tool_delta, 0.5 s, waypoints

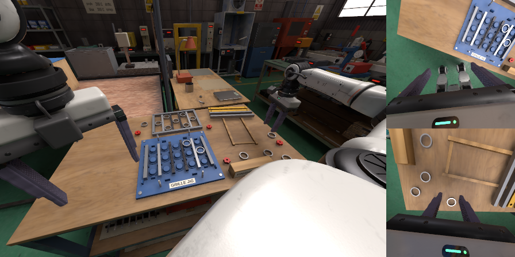R 389 398 512, -1 100 0, -11 0 99, 54. L -191 244 150, 0 100 0, 73 0 68, 128. Base. Head -43 39. Camera 1337, 0 63 78, 100 0 0

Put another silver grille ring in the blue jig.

R452509529500499500500 L500500500
